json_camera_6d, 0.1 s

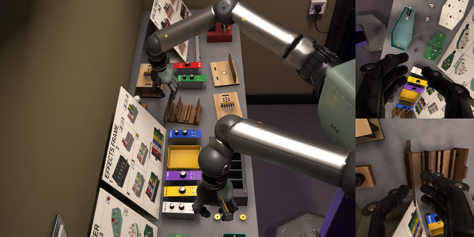R -44 -103 1687, 18 67 72, 97 3 -26, 19, tips 0 -19 145, 23 18 146, 0 17 146, -23 17 147. L 100 250 1080, 6 67 74, -97 23 -12, 22, tips 0 21 145, 23 -19 147, 0 -19 147, -23 -19 147. Base. Camera 1304, -6 -67 -74
{"right": {"position": [-0.044, -0.103, 1.687], "rotation": [0.193, -0.743, 0.641, 0.965, 0.027, -0.260], "gripper": 0.019, "thumb": [0.000, -0.019, 0.145], "index": [0.023, 0.018, 0.146], "middle": [0.000, 0.017, 0.146], "ring": [-0.023, 0.017, 0.147]}, "left": {"position": [0.100, 0.250, 1.080], "rotation": [0.246, 0.712, -0.658, -0.967, 0.225, -0.117], "gripper": 0.022, "thumb": [0.000, 0.021, 0.145], "index": [0.023, -0.019, 0.147], "middle": [0.000, -0.019, 0.147], "ring": [-0.023, -0.019, 0.147]}, "base": [0.000, 0.000, 0.000]}

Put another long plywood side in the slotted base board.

{"right": {"position": [-0.044, -0.100, 1.691], "rotation": [0.193, -0.743, 0.640, 0.965, 0.027, -0.260], "gripper": 0.019, "thumb": [0.000, -0.020, 0.145], "index": [0.023, 0.018, 0.146], "middle": [0.000, 0.018, 0.146], "ring": [-0.023, 0.018, 0.147]}, "left": {"position": [0.099, 0.250, 1.080], "rotation": [0.246, 0.712, -0.658, -0.967, 0.225, -0.118], "gripper": 0.022, "thumb": [0.000, 0.021, 0.144], "index": [0.023, -0.019, 0.147], "middle": [0.000, -0.019, 0.146], "ring": [-0.023, -0.019, 0.147]}, "base": [0.000, 0.000, 0.000]}
